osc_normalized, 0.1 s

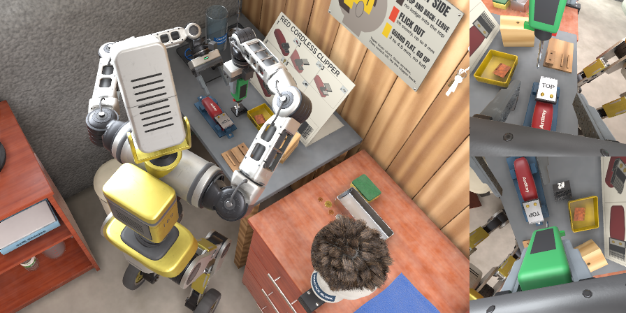R 459 5 243, -1 0 -100, 91 -42 -1, 42. L 477 105 158, -33 -74 -59, -91 41 0, 76. Base. Camera -422 -445 1383, 47 24 -85, 52 -85 5

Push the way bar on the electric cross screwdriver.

[-0.006, 0.101, -0.030, 0.001, -0.004, 0.007, 0.42, 0.000, 0.002, 0.001, 0.000, 0.000, 0.000, -0.38, 0.000, 0.000, 0.000]
